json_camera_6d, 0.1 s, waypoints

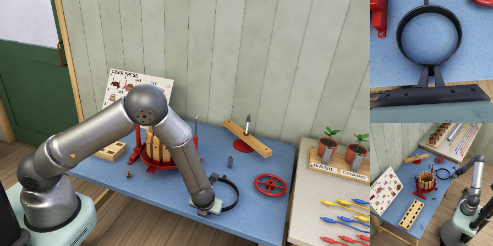R 91 332 1041, 18 52 84, 92 22 -33, 14. Base. Camera 832, 2 -86 -51
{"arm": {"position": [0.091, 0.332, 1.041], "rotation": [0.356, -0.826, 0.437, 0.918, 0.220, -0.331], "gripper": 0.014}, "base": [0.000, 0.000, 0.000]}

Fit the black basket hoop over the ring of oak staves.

{"arm": {"position": [0.092, 0.321, 1.036], "rotation": [0.366, -0.792, 0.488, 0.918, 0.219, -0.331], "gripper": 0.000}, "base": [0.000, 0.001, 0.000]}
